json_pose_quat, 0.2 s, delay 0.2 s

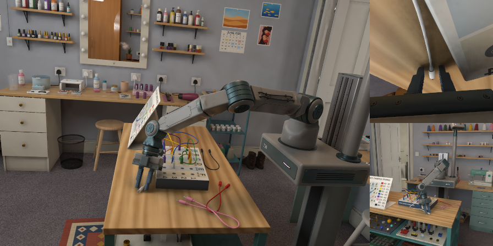R 720 80 815, 21 39 -90, -88 48 0, 28. Base. Camera 774 1093 1393, -18 -94 -29, -98 16 9
{"arm": {"position": [0.720, 0.080, 0.815], "rotation": [0.196, -0.497, 0.837, 0.117], "gripper": 0.028}, "base": [0.000, 0.000, 0.000]}

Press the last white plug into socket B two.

{"arm": {"position": [0.719, 0.080, 0.813], "rotation": [0.197, -0.497, 0.837, 0.117], "gripper": 0.000}}
